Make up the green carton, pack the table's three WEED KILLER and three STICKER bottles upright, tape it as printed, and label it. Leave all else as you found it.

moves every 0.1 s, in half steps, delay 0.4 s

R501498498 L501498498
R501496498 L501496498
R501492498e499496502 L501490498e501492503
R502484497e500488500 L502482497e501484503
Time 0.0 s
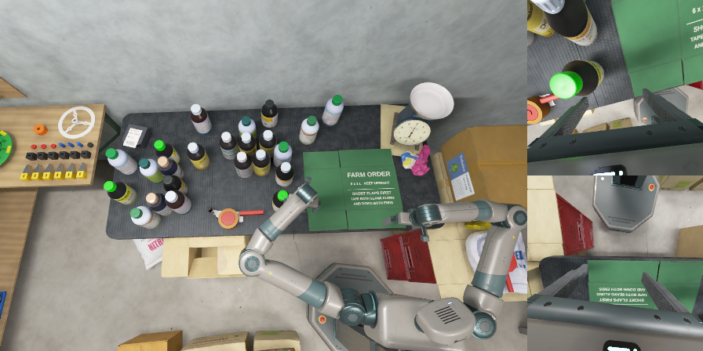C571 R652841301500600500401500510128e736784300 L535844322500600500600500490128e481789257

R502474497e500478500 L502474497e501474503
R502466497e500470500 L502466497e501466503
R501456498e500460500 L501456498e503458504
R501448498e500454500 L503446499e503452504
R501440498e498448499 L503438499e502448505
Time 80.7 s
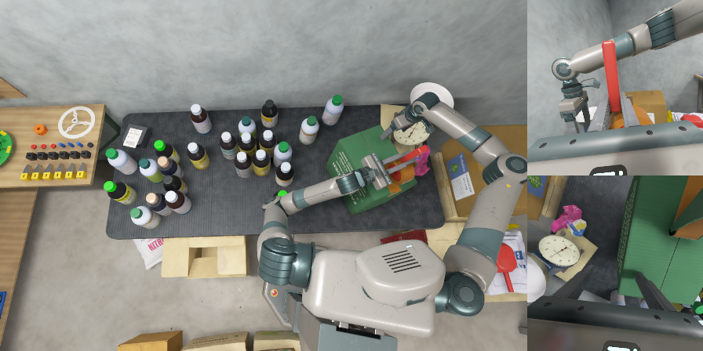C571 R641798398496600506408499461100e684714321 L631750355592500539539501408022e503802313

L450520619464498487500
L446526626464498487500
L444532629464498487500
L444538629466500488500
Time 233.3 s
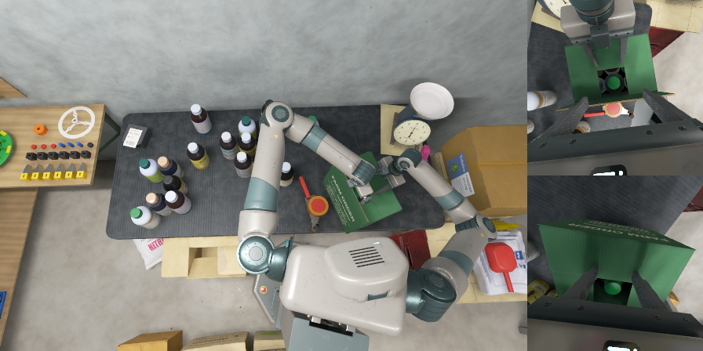C571 R619823345478597492536500407080e684763283 L587793332523597508535499406128e499707366

R499504497 L577538527
L590528532
L594532532e576520487
L590546532e572530485
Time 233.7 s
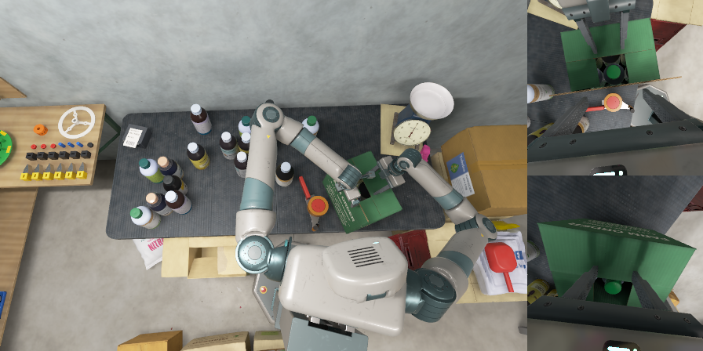C571 R618823345478597492536500407080e684763283 L584802332523597508535499406128e497713366

L584562531e567548483
L569576525e555558483
L556582520
L537578512
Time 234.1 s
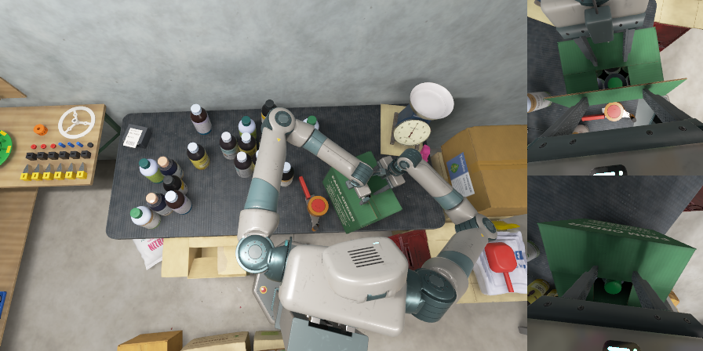C571 R618823345478597492536500407080e684763283 L597807337522597507535499406128e508716364

L524564506
L512544502
hold
hold
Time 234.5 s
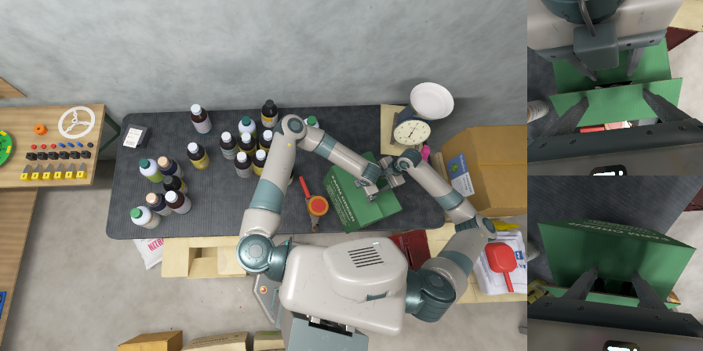C571 R618823345478597492536500407080e684763283 L606819340522597508536500407128e516725362

hold
hold
R521466507 L468476487498502499460
R544430515500502500536 L433446476498500499460
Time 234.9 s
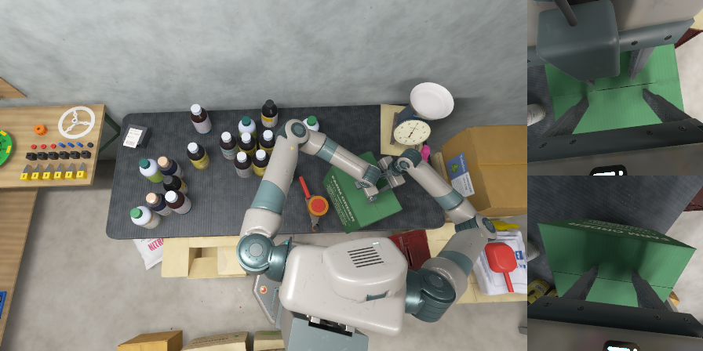C571 R618823345478597492536500407080e684763283 L608823341522597508535500406128e518728361

R562396525498508499500 L397424472496492500460
R557388529499516497500 L373422477495480502468e393444527
R531406527497528494500 L368442490490468501500
R507434524496538491500 L373464507489458503500
R486460522494544490500 L381482516486450504500
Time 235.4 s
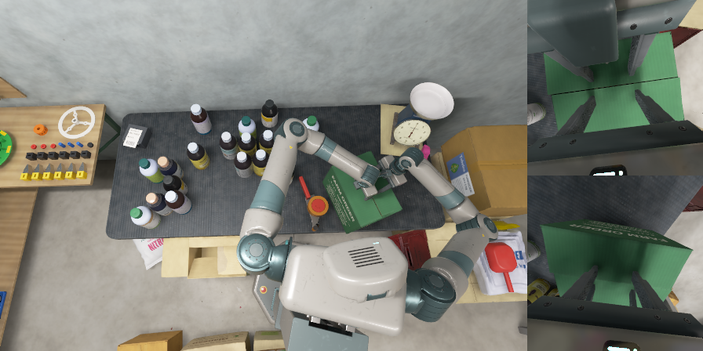C571 R622818347477597492535500406109e687759283 L604819339522597508535500406088e512724363

R477476521494548490500 L387492522485448506500
R473482519496550491500 L389496523485446506500e397502500
R470484517496550491500 L389496523487446507500e396500497
R468484516496550491500 L389496523489446508500e400494494
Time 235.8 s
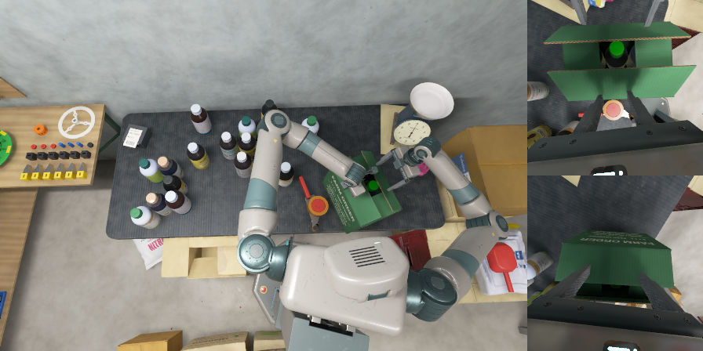C571 R627804351479598493521498402116e687753286 L585811338521598508550496413055e494720366

R468484516496550491500 L390496521490446506500e400494490
R468484516498550492500 L396502522490446506500
R470484517498552492500e477494533 L405510522490446506500
R467484518499552493500e480484535 L426530518490446506500
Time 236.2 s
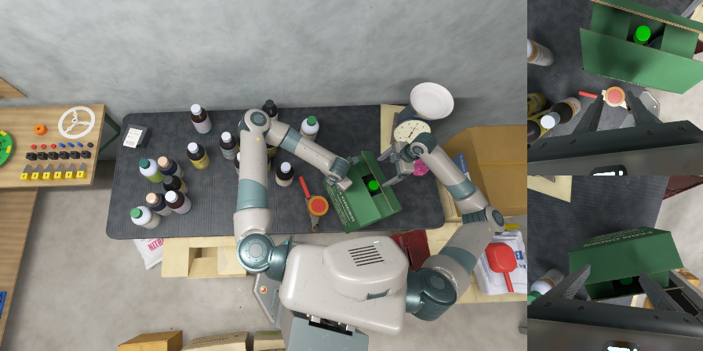C571 R624802354482598496495495400116e684753291 L568810342516599506572492431055e478720366

R470484517499552493500e484472537 L449550513492448507500
R470482517499550493500e482476536 L476574507492448507500
R470484517498550495500e479484534 L495590504493446508500
R471484516498550495500e479482534 L507600504493446508500
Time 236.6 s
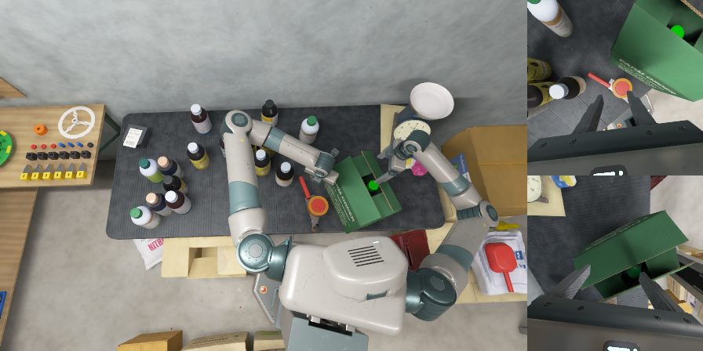C571 R619800357486599498468494405116e681753296 L553811346512599504589491455055e465721364

R471484518500552496500e481474533 L511602504493446508500
R470484517501552494500e479476534 L512604502494446506500
R470484517501552494500 L512604502496446507500
R471484516503552495500 L512606500496446507500
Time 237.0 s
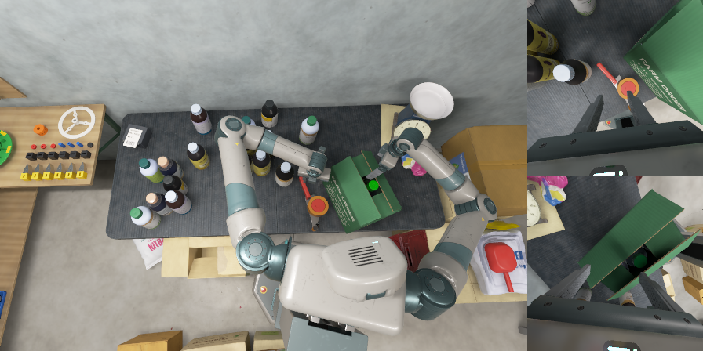C571 R614797360490599501444495418116e678750301 L548822347507600502598493483055e465730363

R470482517502550497500e473484533 L511600501498448508500
R470482517502550497500e477474533 L507574499499462506500
R471490516502548497500e478474531 L504542500501478503500
R478530511502536497500
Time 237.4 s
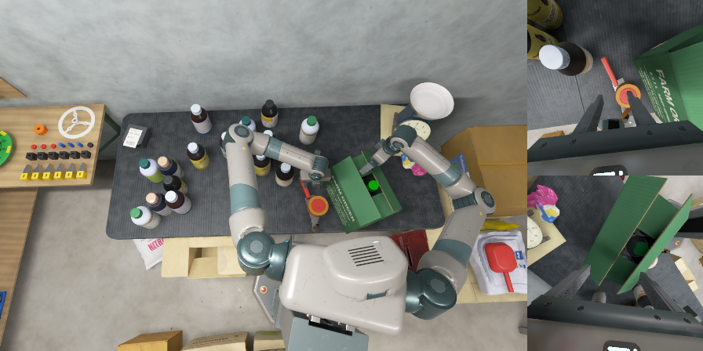C571 R610795363494600503423497436116e675747305 L551838348503600500599497512055e471743361

R485572506
R493596501
R498598499
R501586498
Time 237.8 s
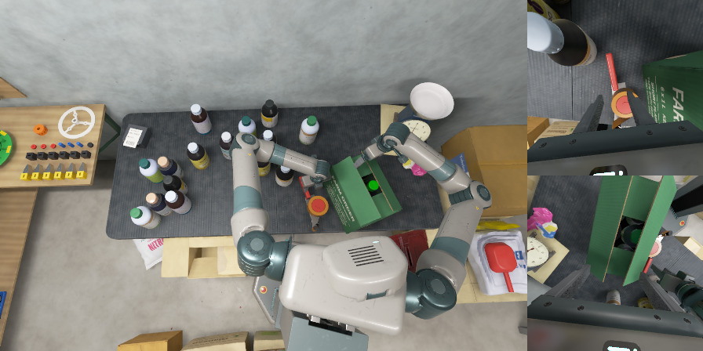C571 R606793366497600506409499459116e672744310 L552849349500600499595501531055e474750359

R499578497502500501500
R499574497 L499498497
R499570497502500501460
R499562497500500500460
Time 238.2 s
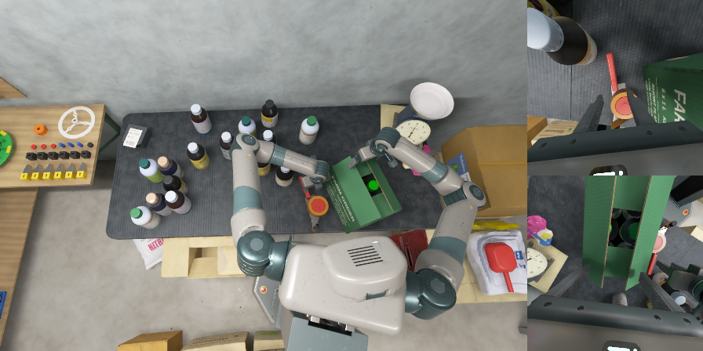C571 R604807367498600506406500465116e670751308 L552850349500600500595500531055e474750359

R499554497500500500460
R501544498500500500470
R499538497
R499530497
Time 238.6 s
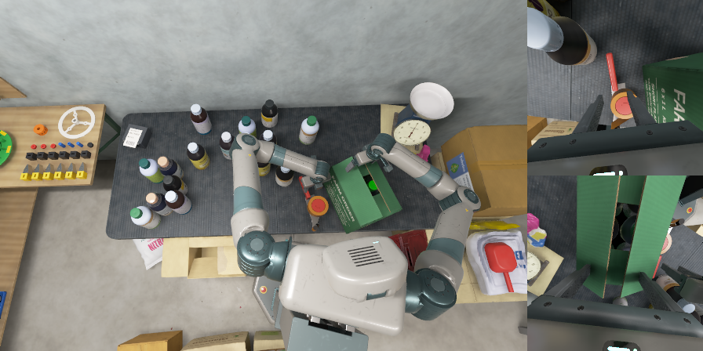C571 R604818367497600507406500465104e669756306 L552850348500600500595500531055e474750359

hold
hold
hold
hold
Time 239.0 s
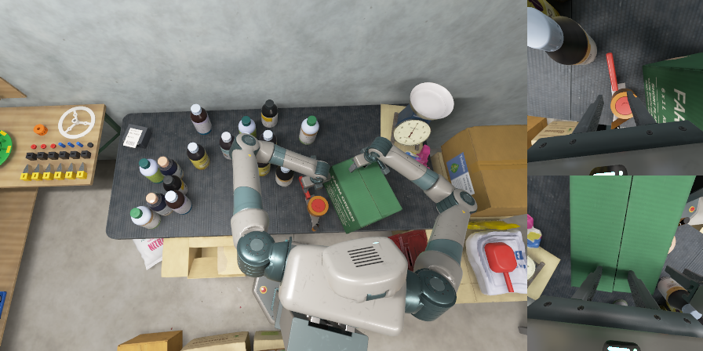C571 R604824367497600507406500465059e668758305 L552850349500600500595500531055e474750359

hold
hold
hold
L497498501
hold
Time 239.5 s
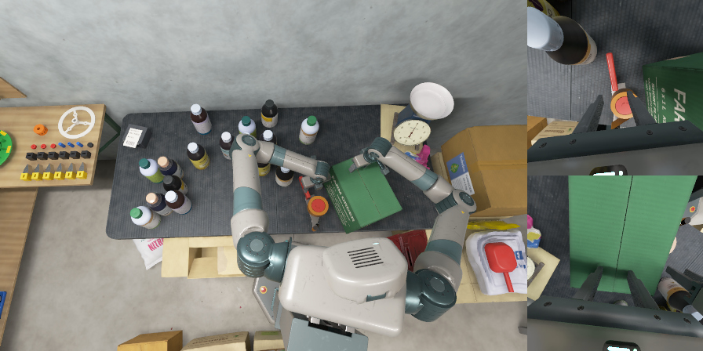C571 R604824367498600506406500465059e668758305 L552850348500600500595500531055e474750359

hold
hold
L500500500
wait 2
L500538500500498500500
L500574500e513542484
L498610499e521562475
L500622500500498500500e525566472
L498626499e527570469
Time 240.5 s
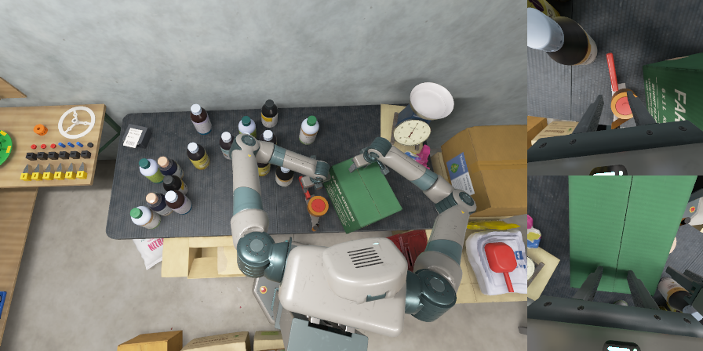C571 R604824367498600506406500465059e668758305 L552850349500600500595500531055e474751358

L501622498e530570466
L498602499e524558470
L498580499
L498560499
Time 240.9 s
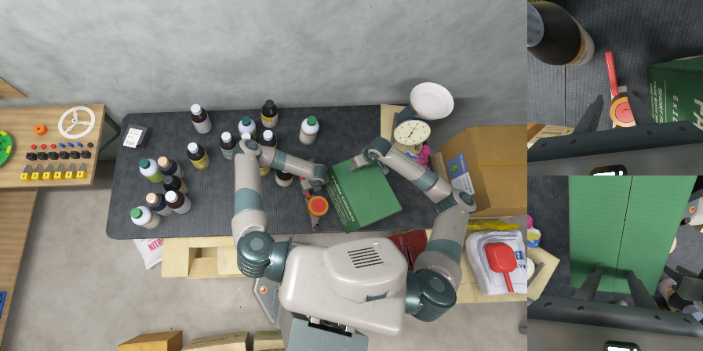C571 R604824367498600506406500465059e668758305 L552865349500600499595500533055e477760355

L498550499
L500534500
hold
hold
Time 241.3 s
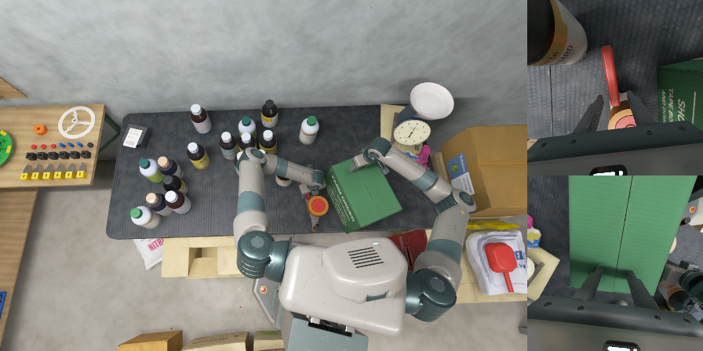C571 R604824367498600506406500465059e668758305 L552881349500600499594500533055e481768350

hold
L500500500500500500460
L500500500500500500460
L498500499500500500461
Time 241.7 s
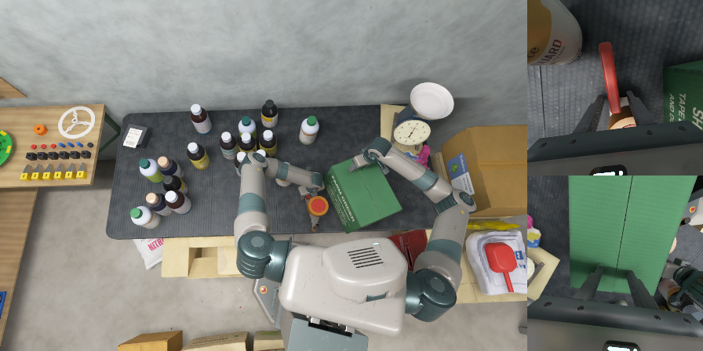C571 R604824367498600506406500465059e668758305 L552886349500600499594500533055e482771349

hold
hold
L498496499
L498490499
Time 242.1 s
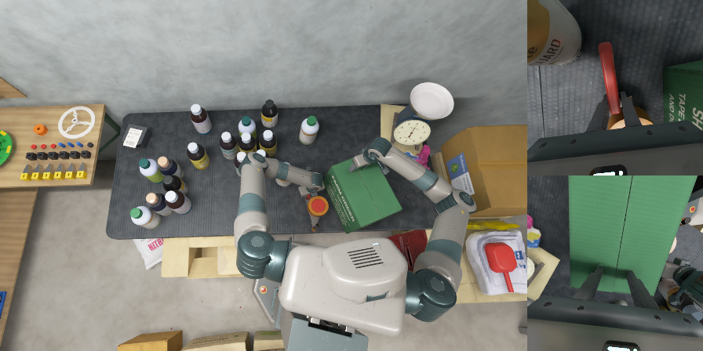C571 R604824367498600506406500465059e668758305 L552886349500600500595500533021e482771349

L500480500
L500468500
L503450499e490470517
L500438500e486464522
L501446498e488468518
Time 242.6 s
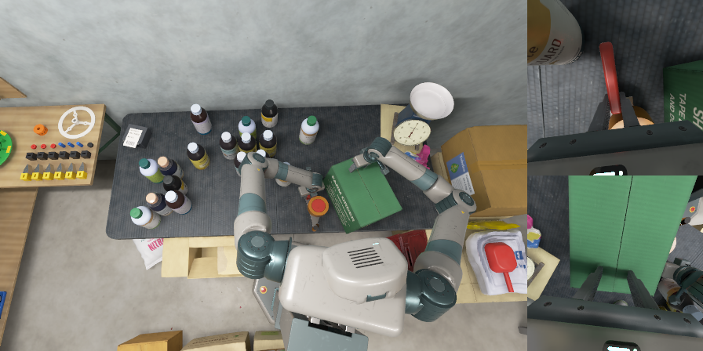C571 R604824367498600506406500465059e668758305 L551886349500600500594500533022e481771349

L498464499e491480511
Le497492505
hold
hold
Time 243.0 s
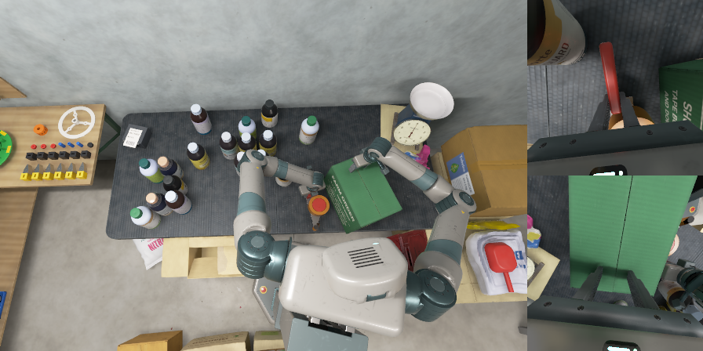C571 R604824367498600506406500465059e668758305 L552879349500600500595500533022e480766351

hold
hold
Le487522486
Le475544470
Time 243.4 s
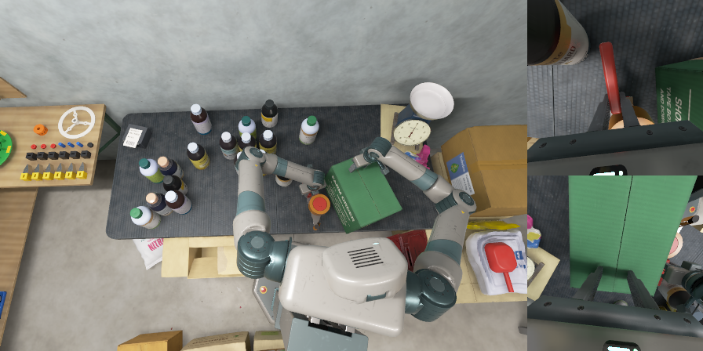C571 R604824367498600506406500465059e668758305 L552876349499600500594500533022e479765352

L501498498e466564454
Le466572446
Le470572442
Le474572440
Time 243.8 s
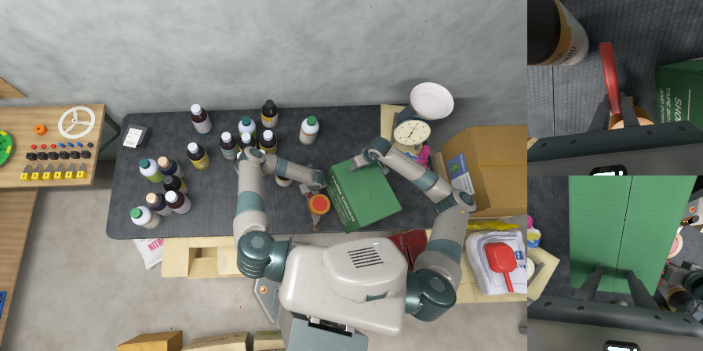C571 R604824367498600506406500465059e668758305 L552876349499600500595501533022e478768351

Le480570438
Le484570434
Le490568432
Le495566431
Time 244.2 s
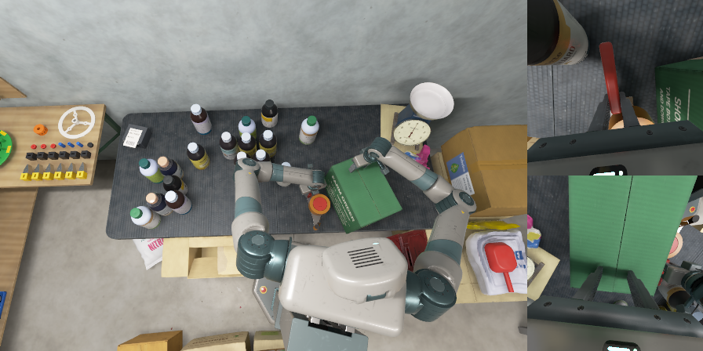C571 R604824367498600506406500465059e668758305 L552876349500600500595500533022e473778342

Le501564429
Le506562428
Le511560426
Le517558425
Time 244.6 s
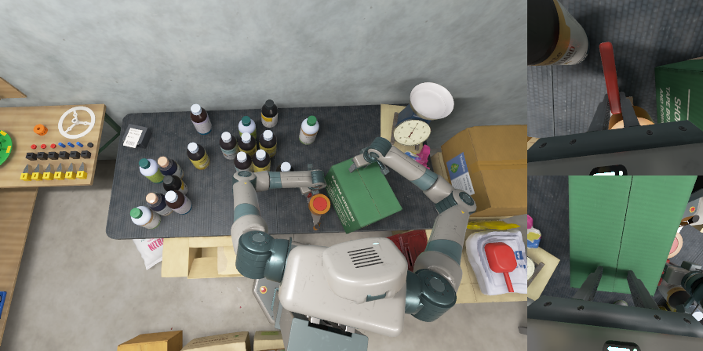C571 R604824367498600506406500465059e668758305 L552876349500600500595500533022e471789332

L498496499499500497500e521556425
L498478499502500488500e494542433
L498450499509502475500
L500424500514506462500
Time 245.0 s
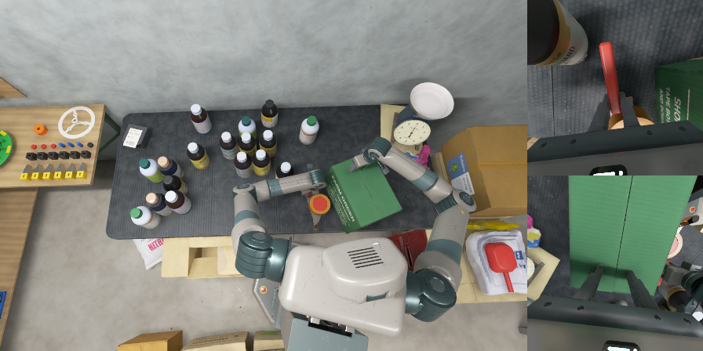C571 R604824367498600506406500465059e668758305 L552876349500600500595500533022e472799321

L499408502518506455500
L500400500520508452500
L502398501520508452500
L503398499520508452500e399482464
